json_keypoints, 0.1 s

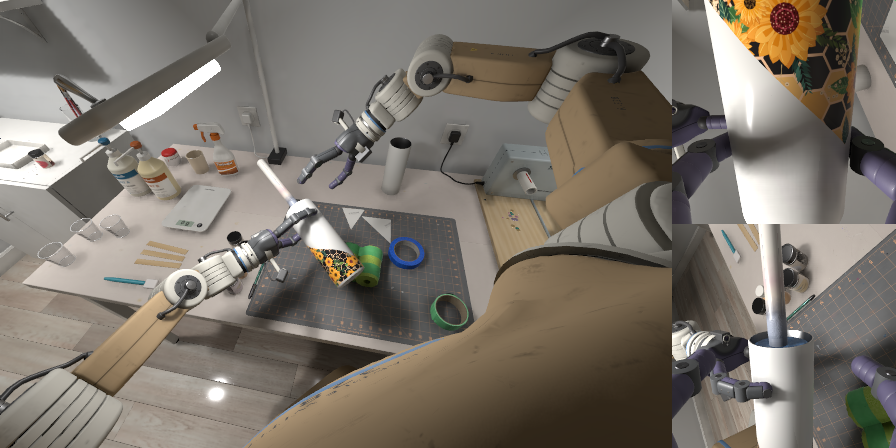R 462 -269 1060, 25 63 -74, 13 -77 -62, 96, tips 0 -56 146, 0 56 146. L 429 -216 987, 7 -100 -1, 27 2 -96, 64, tips 0 45 145, 0 -36 146. Camera 82 -48 1428, 53 -37 -76, -58 -82 0
{"right": {"points": [432.3, -345.0, 1147.9, 454.1, -224.3, 1095.7, 469.5, -314.2, 1023.6], "thumb": [0.0, -56.5, 145.8], "index": [0.0, 56.4, 146.4]}, "left": {"points": [421.2, -96.8, 987.3, 440.5, -215.5, 946.0, 418.0, -217.5, 1027.4], "thumb": [0.0, 44.9, 145.4], "index": [0.0, -36.1, 146.2]}}

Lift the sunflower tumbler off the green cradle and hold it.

{"right": {"points": [456.0, -340.2, 1157.2, 472.3, -221.2, 1099.0, 487.0, -314.2, 1030.0], "thumb": [0.0, -56.6, 145.8], "index": [0.0, 56.3, 146.5]}, "left": {"points": [421.5, -96.7, 987.8, 438.6, -215.6, 953.5, 420.5, -217.2, 1020.7], "thumb": [0.0, 1.8, 132.8], "index": [0.0, 22.0, 115.2]}}
